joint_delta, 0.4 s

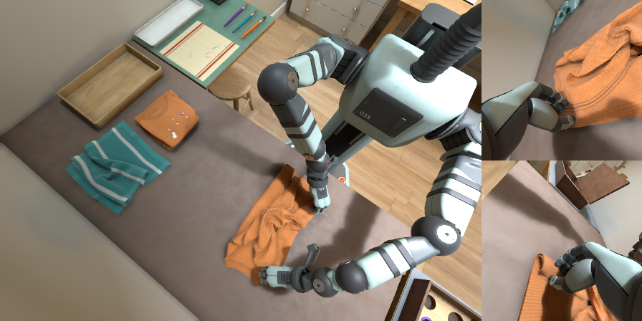R joints 113 13 43 127 13 29 -54, 368 23 795, 1 3 -100, 54 84 3, 17, tips 13 24 104, 18 54 105, 3 54 105, -10 54 102. L joints 85 11 81 46 41 -13 -103, 650 23 796, 3 -3 -100, -59 81 -4, 20, tips 12 -23 105, 18 -56 105, 3 -56 105, -11 -56 102. Torso joints 665. Base. Camera 702 -131 1616, -33 -18 -93, -61 79 7

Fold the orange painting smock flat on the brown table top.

R495505494504492504485483t501512497i500492498m500496499r500494500 L500458477423495449482502t500501500i500500500m500500500r500500500 B500500500
